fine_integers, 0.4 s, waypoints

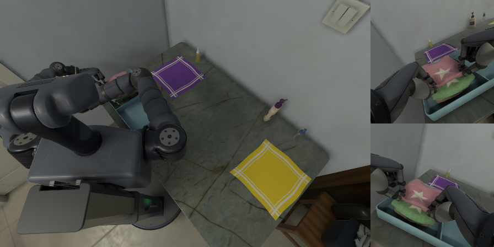R 470 136 101, 44 4 -90, 63 -72 28, 0, tips 16 37 125, 17 51 126, 7 45 63, -10 42 56, -22 42 51. L 552 200 100, -14 -40 -91, -53 80 -27, 0, tips 15 -37 125, 17 -51 126, 6 -45 63, -10 -43 56, -22 -42 51. Base. Camera -116 -275 876, 44 0 -90, -4 -100 -2
47039,13642,10137,27238,11045,6489,0,1564,3691,12516,1658,5137,12558,659,4471,6311,-1034,4236,5631,-2180,4156,5149,55156,19951,9987,7540,-27468,5142,0,1512,-3717,12468,1660,-5122,12555,637,-4487,6319,-980,-4304,5613,-2212,-4152,5123,0,0,0

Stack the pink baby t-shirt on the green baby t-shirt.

47033,13649,10144,27239,11043,6490,3667,1552,1121,12366,1521,8143,12512,660,4472,7268,-1025,4067,6262,-2080,3956,5849,55121,19933,10003,7537,-27466,5140,3531,1511,-1225,12417,1494,-8214,12451,638,-4315,7420,-973,-4034,6567,-2098,-3956,5864,-16,0,0
